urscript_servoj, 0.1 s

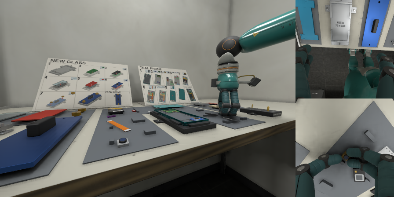R joints 107 112 -83 119 -78 79 75, 404 -421 1, 0 0 -100, -71 70 0, 8, tips 0 -14 129, 12 11 130, -12 12 131. L joints 139 86 -67 119 -53 107 -18, 367 217 214, 0 0 -100, 0 -100 0, 126, tips 0 75 145, 12 -74 147, -12 -74 147. Torso joints 364. Base. Camera 178 -33 89, 93 -36 -8, -36 -93 0
servoj([1.8682, 1.9625, -1.4532, 2.0802, -1.3564, 1.3764, 1.3120]) # right
rq_move(238) # right
set_thumb([0.000, -0.014, 0.129]) # right
set_index([0.012, 0.011, 0.130]) # right
set_middle([-0.012, 0.012, 0.131]) # right
servoj([2.4195, 1.4957, -1.1643, 2.0814, -0.9184, 1.8746, -0.3113]) # left
rq_move(0) # left
set_thumb([0.000, 0.075, 0.145]) # left
set_index([0.012, -0.074, 0.147]) # left
set_middle([-0.012, -0.074, 0.147]) # left
set_torso([0.364])
set_base([0.000, 0.000, 0.0000])

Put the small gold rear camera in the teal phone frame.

servoj([1.8781, 1.9669, -1.4381, 2.0772, -1.3442, 1.3995, 1.3096]) # right
rq_move(255) # right
set_thumb([0.000, -0.008, 0.125]) # right
set_index([0.012, 0.006, 0.127]) # right
set_middle([-0.012, 0.006, 0.128]) # right
